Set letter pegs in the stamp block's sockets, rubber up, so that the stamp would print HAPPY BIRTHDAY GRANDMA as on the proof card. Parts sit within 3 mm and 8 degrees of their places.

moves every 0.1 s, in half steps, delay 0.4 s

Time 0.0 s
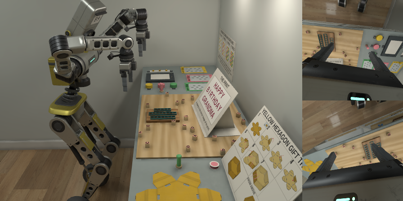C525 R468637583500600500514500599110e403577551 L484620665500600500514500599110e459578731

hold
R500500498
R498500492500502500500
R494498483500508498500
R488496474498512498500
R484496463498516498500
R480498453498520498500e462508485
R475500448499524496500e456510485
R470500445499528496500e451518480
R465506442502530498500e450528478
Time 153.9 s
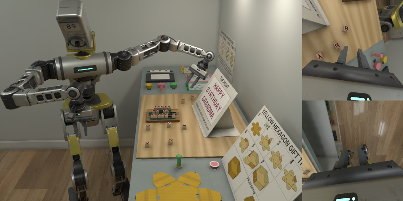C525 R417674532500600500401500483028e346630540 L551676668446584493435464567030e514611695

L482512461477594470500
L484516461472594475500
L484520464470588482500e464512534
L488526474475568489500e475520526
L492528481484544493500
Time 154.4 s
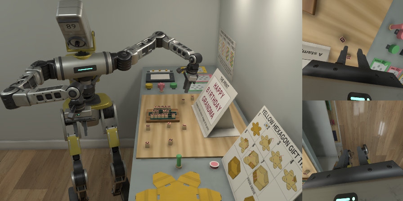C525 R417674532500600500401500483028e346630540 L545679658485598515503485599030e507608702

L496522491491522498500
L498512498
hold
L500502500
hold
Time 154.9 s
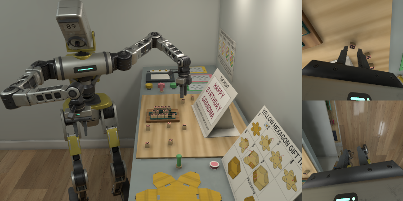C525 R417674532500600500401500483028e346630540 L543685651501600500554500584030e501611707

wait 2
L500512502
L500526502
L500530502
L500526500
L500516500
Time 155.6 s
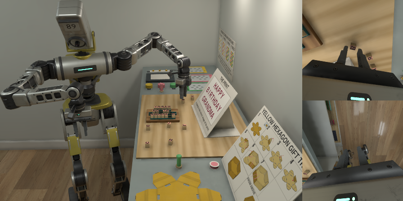C525 R417674532500600500401500483028e346630540 L543686651500600500554500584030e502611707

L500508500500500500486
hold
hold
hold
L500498500500500500495
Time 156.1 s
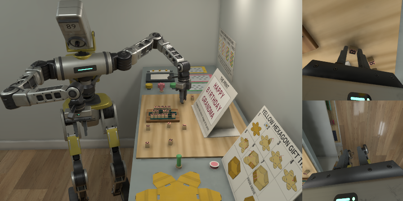C525 R417674532500600500401500483028e346630540 L543692652500600500554500584025e503611706

L500484500
L499464496500498500500
L492448481500492500500e496500503
L484442463500486500500
L476460434500476500500
L467482409500466502500
